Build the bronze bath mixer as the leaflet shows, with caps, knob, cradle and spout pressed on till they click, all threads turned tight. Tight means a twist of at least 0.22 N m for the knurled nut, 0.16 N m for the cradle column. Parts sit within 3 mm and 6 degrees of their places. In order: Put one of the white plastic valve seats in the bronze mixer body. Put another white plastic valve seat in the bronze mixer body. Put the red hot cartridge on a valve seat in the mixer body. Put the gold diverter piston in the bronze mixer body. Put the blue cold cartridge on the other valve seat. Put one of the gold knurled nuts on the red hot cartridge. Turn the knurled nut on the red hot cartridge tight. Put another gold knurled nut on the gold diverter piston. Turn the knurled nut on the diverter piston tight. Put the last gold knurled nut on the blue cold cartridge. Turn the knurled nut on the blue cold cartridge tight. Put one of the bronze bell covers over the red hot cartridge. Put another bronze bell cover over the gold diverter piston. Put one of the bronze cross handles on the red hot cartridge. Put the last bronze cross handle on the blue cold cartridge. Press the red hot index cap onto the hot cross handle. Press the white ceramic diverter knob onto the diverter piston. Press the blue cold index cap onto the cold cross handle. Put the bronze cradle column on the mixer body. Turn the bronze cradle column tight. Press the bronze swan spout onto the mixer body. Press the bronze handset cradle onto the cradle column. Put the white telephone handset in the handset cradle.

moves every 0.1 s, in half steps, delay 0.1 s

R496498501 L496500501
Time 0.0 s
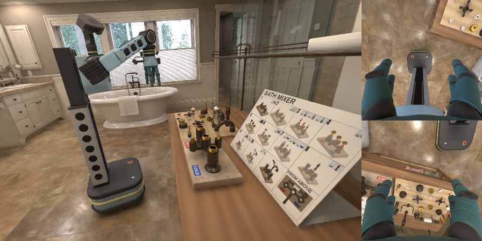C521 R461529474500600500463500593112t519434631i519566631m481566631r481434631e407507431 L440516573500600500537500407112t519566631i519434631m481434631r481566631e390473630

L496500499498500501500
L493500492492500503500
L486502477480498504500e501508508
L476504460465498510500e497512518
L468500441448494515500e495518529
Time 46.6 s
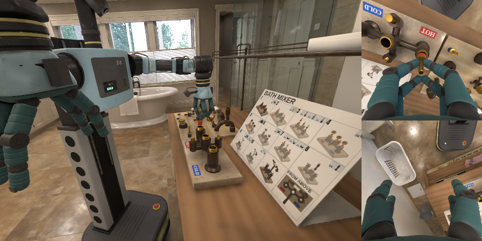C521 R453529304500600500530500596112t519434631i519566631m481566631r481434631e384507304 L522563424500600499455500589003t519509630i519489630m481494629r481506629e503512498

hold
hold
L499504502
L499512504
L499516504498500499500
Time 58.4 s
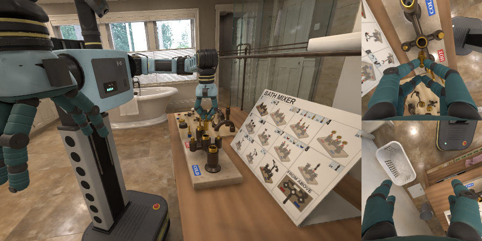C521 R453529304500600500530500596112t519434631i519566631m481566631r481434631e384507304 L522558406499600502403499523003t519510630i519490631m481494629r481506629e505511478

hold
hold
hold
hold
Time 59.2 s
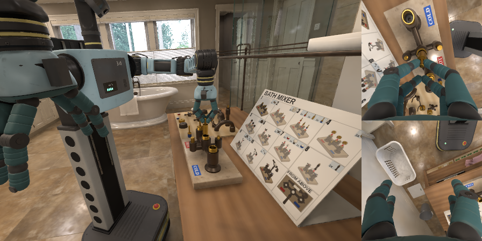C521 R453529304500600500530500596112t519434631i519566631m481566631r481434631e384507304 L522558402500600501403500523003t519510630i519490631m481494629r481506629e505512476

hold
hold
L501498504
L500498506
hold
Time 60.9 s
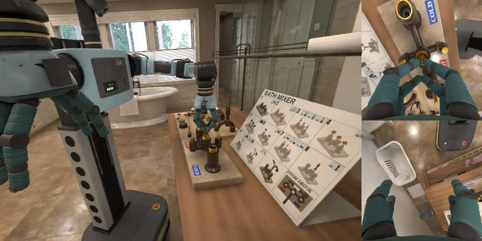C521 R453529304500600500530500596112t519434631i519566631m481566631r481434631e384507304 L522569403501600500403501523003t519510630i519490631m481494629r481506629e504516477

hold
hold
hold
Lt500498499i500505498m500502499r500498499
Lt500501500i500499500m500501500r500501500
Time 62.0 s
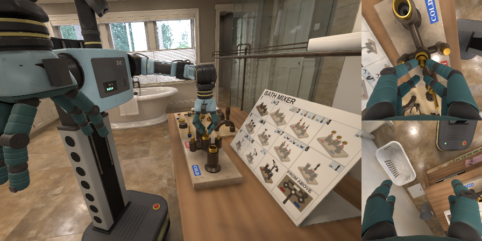C521 R453529304500600500530500596112t519434631i519566631m481566631r481434631e384507304 L522570403501600500403501523016t519517630i519484631m481487630r481513630e504516477

L499492502t500501501m500497501
L499478502
L494460509
L487446519m500499500
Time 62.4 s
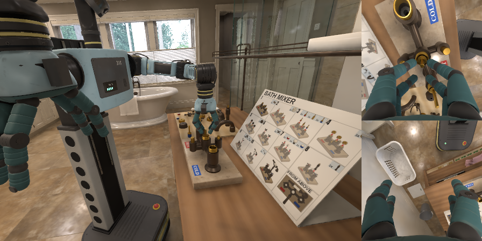C521 R453529304500600500530500596112t519434631i519566631m481566631r481434631e384507304 L522568402501600500403501523019t519517631i519482631m481483631r481517631e505515478

L476442541
L463446569
L451462597
L448478617e488492615
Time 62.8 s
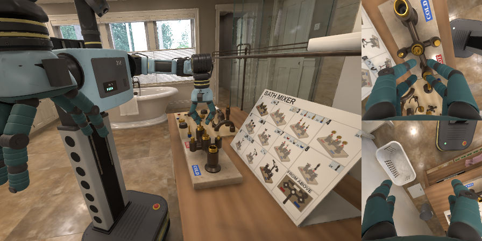C521 R453529304500600500530500596112t519434631i519566631m481566631r481434631e384507304 L517559410502600500403502523019t519518631i519482631m481483631r481517631e505513488

L450504625501498502500
L458528627
L465556623
L475578616
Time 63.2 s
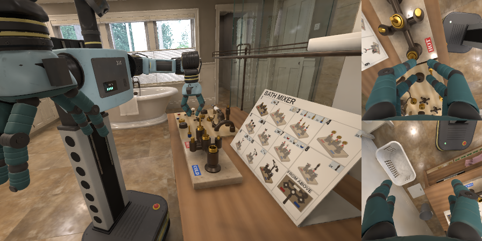C521 R453529304500600500530500596112t519434631i519566631m481566631r481434631e384507304 L509560431502600499403502522019t519518631i519482631m481483631r481517631e500514509

L484592607501498502500
L491596597501498502500
L496586578
L498564555
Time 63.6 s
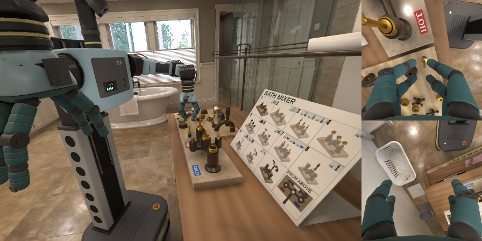C521 R453529304500600500530500596112t519434631i519566631m481566631r481434631e384507304 L507576448501600500402501521019t519518631i519482631m481483631r481517631e490517525

L499540533
hold
hold
hold
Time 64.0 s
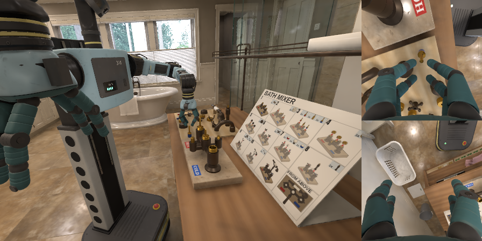C521 R453529304500600500530500596112t519434631i519566631m481566631r481434631e384507304 L507582454500600500402500521019t519518631i519482631m481483631r481517631e487518528

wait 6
L498500499
hold
hold
hold
L499508502
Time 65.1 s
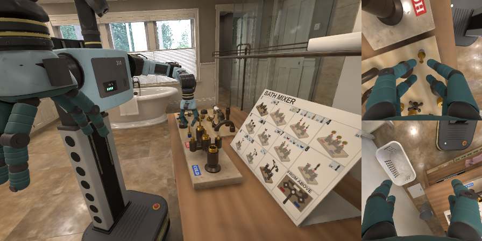C521 R453529304500600500530500596112t519434631i519566631m481566631r481434631e384507304 L507583454500600500402500521019t519518631i519482631m481483631r481517631e488518527

L499518502
L498532501
L498540501
L498538501
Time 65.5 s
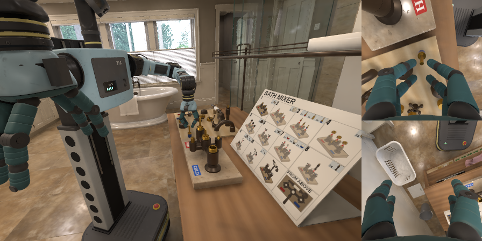C521 R453529304500600500530500596112t519434631i519566631m481566631r481434631e384507304 L507586454500600500402500521019t519518631i519482631m481483631r481517631e488520527

L500530500
L498518501
hold
L498502501
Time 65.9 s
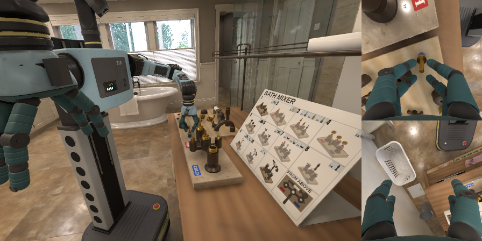C521 R453529304500600500530500596112t519434631i519566631m481566631r481434631e384507304 L507591454500600500402500521019t519518631i519482631m481483631r481517631e488522526

Lt500494500i500504500m500505500r500495500
hold
Lt500494500i500504500r500494500
Lt500496500i500505500m500505500r500495500
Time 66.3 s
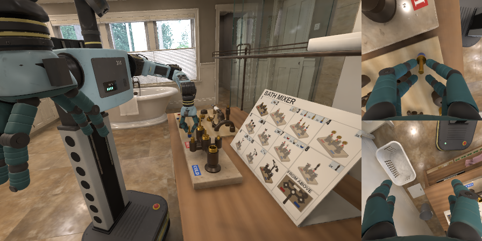C521 R453529304500600500530500596112t519434631i519566631m481566631r481434631e384507304 L507591454500600500402500521011t519513631i519485631m481486631r481513631e487522526

hold
Lt500498499i500502499m500502499r500497499
Lt500494498i500507498m500507498r500492497
Lt500493497i500509496m500509496r500490496
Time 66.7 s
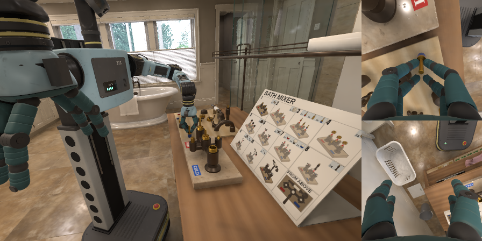C521 R453529304500600500530500596112t519434631i519566631m481566631r481434631e384507304 L507591454500600500402500521006t519510631i519488631m481490631r481509631e487522526

hold
Li500509496
Lm500505498
Li500508497r500495498
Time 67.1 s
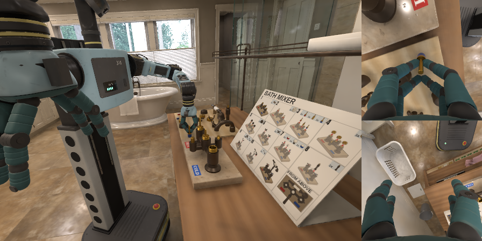C521 R453529304500600500530500596112t519434631i519566631m481566631r481434631e384507304 L507591454500600500402500521003t519509631i519489630m481493629r481505630e487522526

L499496502
L499484502
L499468498e507482498
L492448475e517486484
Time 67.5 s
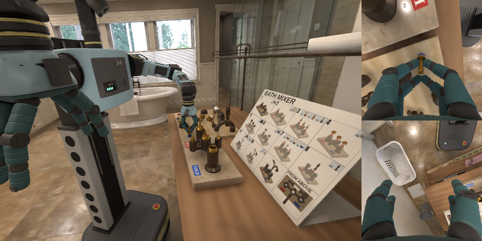C521 R453529304500600500530500596112t519434631i519566631m481566631r481434631e384507304 L507590454500600500402500521003t519509631i519489631m481493630r481505630e488521527

L485434448500498500500t500495498e533488463
L481422416500496500500e549494434
L482418398500494500500
L487418385500492500500
